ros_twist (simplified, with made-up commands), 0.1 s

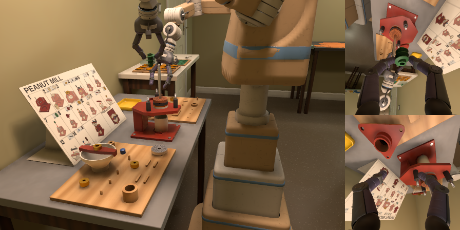R 406 -113 178, 21 36 -91, -86 51 0, 71, tips 0 -44 146, 0 44 146. L 376 65 332, 14 -40 -91, 94 34 0, 28, tips 0 22 146, 0 -23 146. Base. Camera 65 969 478, 23 -90 -37, -97 -24 -2

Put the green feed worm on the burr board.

right_twist: {linear: {x: -0.103, y: 0.187, z: 0.098}, angular: {x: 0.00, y: 0.00, z: 0.00}}
right_gripper: {position: 0.072}
right_thumb: {thumb_x: 0.000, thumb_y: 0.000, thumb_z: 0.000}
right_index: {index_x: 0.000, index_y: 0.000, index_z: 0.000}
left_twist: {linear: {x: 0.049, y: 0.150, z: -0.168}, angular: {x: -0.02, y: 0.02, z: -0.49}}
left_gripper: {position: 0.013}
left_thumb: {thumb_x: 0.000, thumb_y: 0.000, thumb_z: 0.000}
left_index: {index_x: 0.000, index_y: 0.000, index_z: 0.000}
cmd_vel: {linear: {x: 0.000, y: 0.000}, angular: {z: 0.00}}
